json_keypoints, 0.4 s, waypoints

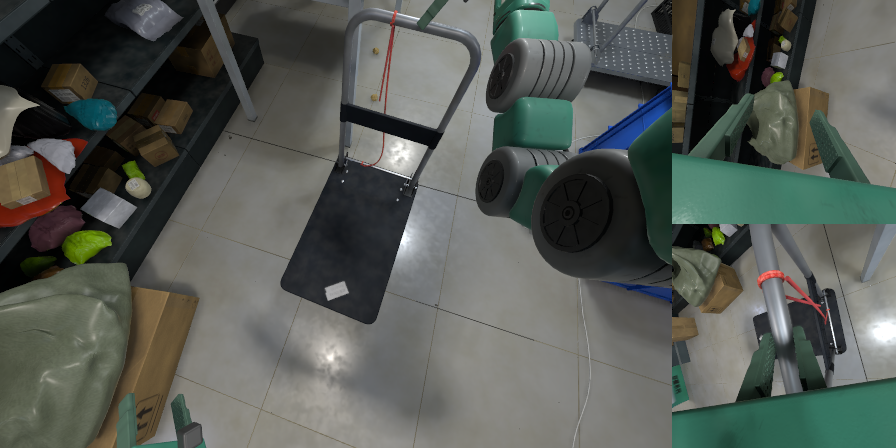R 286 -764 799, 47 35 -81, 2 -92 -39, 24. L 462 182 697, 80 -34 -50, -53 0 -85, 75. Base. Head -68 69. Camera 221 -51 1213, 14 -34 -93, -93 -38 0
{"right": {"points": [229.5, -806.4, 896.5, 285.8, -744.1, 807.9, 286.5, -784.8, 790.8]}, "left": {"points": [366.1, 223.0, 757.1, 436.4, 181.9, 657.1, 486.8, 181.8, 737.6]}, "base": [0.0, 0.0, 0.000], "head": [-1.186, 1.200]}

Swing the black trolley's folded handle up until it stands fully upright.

{"right": {"points": [228.9, -807.7, 896.5, 284.9, -726.9, 815.7, 286.2, -804.7, 783.0]}, "left": {"points": [366.0, 222.1, 756.9, 436.4, 180.9, 656.9, 486.8, 180.9, 737.5]}, "base": [-0.1, -0.1, 0.000]}
